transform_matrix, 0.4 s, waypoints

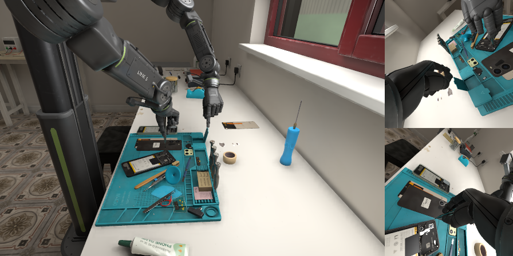R 277 -157 834, -1 -3 -100, 30 95 -3, 3, tips 12 32 104, 20 47 106, 5 48 105, -8 34 52, -18 34 47. L 434 -71 842, -6 0 -100, -13 99 1, 0, tips 28 -65 79, 24 -89 104, 5 -33 54, -8 -32 49, -18 -31 46. Base. Camera 324 -808 1180, 6 89 -45, 100 -6 2
right matrix: -0.955 0.296 -0.009 0.277 0.296 0.955 -0.029 -0.157 0.000 -0.030 -1.000 0.834; gripper: 0.003; thumb: 0.012 0.032 0.104; index: 0.020 0.047 0.106; middle: 0.005 0.048 0.105; ring: -0.008 0.034 0.052; little: -0.018 0.034 0.047
left matrix: -0.990 -0.126 -0.056 0.434 -0.126 0.992 0.004 -0.071 0.055 0.011 -0.998 0.842; gripper: 0.000; thumb: 0.028 -0.065 0.079; index: 0.024 -0.089 0.104; middle: 0.005 -0.033 0.054; ring: -0.008 -0.032 0.049; little: -0.018 -0.031 0.046
base: 0.000 0.000 0.000

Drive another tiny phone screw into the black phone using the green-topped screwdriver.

right matrix: -0.862 -0.507 0.018 0.281 -0.507 0.862 -0.028 -0.163 -0.001 -0.034 -0.999 0.835; gripper: 0.000; thumb: 0.013 0.036 0.103; index: 0.020 0.045 0.106; middle: 0.005 0.046 0.105
left matrix: -0.991 -0.125 -0.057 0.434 -0.125 0.992 0.004 -0.071 0.056 0.011 -0.998 0.842; index: 0.024 -0.092 0.102
